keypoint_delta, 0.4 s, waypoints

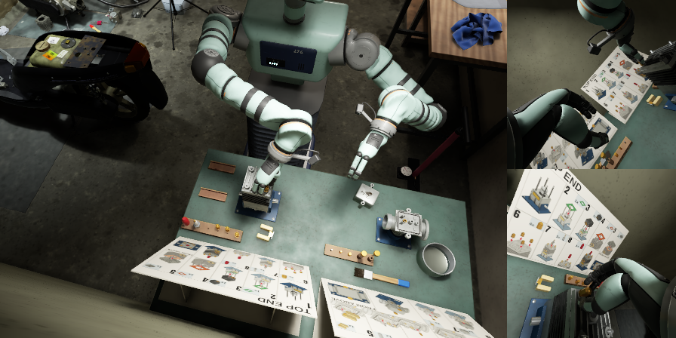R 27 764 340, -1 100 0, -75 -1 -67, 21, tips 13 22 104, 20 56 105, 5 56 106. L 264 727 373, -23 90 -37, 46 43 78, 37, tips 12 -14 105, 17 -64 105, 4 -64 106. Base. Camera 969, -1 89 46, 100 1 0

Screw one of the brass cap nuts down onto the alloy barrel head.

R499499500468500515534501488t500500500i500500500m500501500 L499500500499498496504502503t500500500i500500500m500500500 B500500500
